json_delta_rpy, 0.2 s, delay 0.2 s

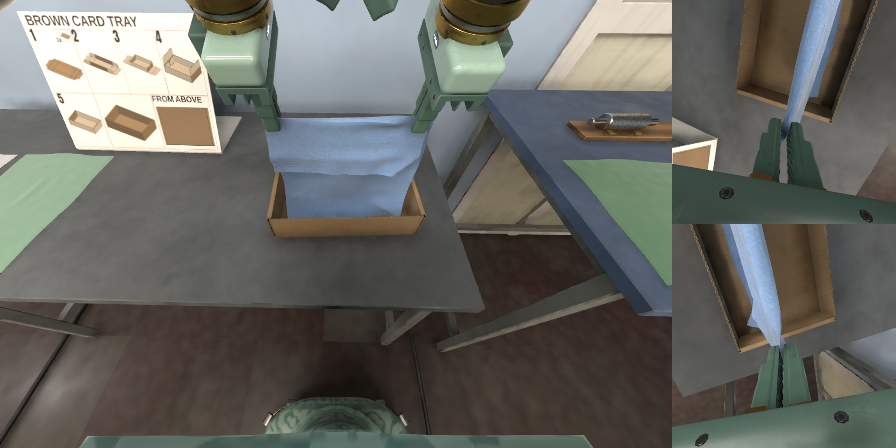R 541 -120 225, 30 1 -95, 95 3 30, 2. L 538 89 233, 30 1 -95, -95 -1 -30, 8. Base. Head 0 54. Camera 236 0 399, 58 0 -81, 0 -100 0

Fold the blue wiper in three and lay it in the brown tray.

{"right": {"position": {"x": 14.8, "y": 1.0, "z": -14.0}, "rotation": {"roll": 0.0, "pitch": 0.6, "yaw": 0.0}, "grip": 0.00}, "left": {"position": {"x": 14.3, "y": 0.1, "z": -14.1}, "rotation": {"roll": 0.0, "pitch": 1.2, "yaw": 0.0}, "grip": 0.04}}
